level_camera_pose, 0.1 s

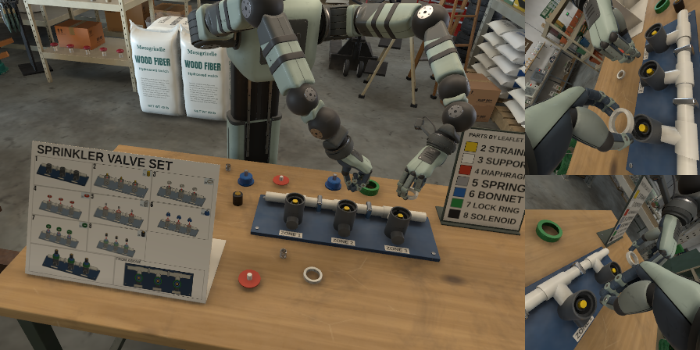R 248 560 745, -1 100 0, 100 1 -3, 0, tips 12 34 104, 19 41 105, 5 41 105, -8 35 50. L 383 552 726, -1 100 -1, 76 1 64, 40, tips 12 -13 105, 20 -65 105, 5 -65 105, -9 -34 52. Base. Camera 707, 3 58 81, 100 -4 0
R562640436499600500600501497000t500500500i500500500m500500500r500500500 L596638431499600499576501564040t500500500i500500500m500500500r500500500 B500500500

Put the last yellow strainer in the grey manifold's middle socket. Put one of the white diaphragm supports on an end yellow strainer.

R562638436499600500600501497000t500503499i499498499m500498499 L596638431499600499576501564025t500497500i500501500m500501500
